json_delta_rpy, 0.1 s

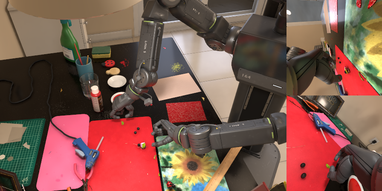R 488 -413 791, 0 0 -100, 70 -72 0, 9, tips 15 24 90, 15 55 91, 5 36 62, -8 34 55, -18 32 50. L 523 -249 814, 44 -66 -62, 83 55 0, 21, tips 12 -16 104, 13 -63 105, 5 -37 62, -8 -34 55, -18 -33 50. Camera 1023 40 1564, -61 -40 -68, -54 84 -2

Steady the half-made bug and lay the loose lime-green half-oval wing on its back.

{"right": {"position": {"x": 0.0, "y": -0.1, "z": -2.2}}}
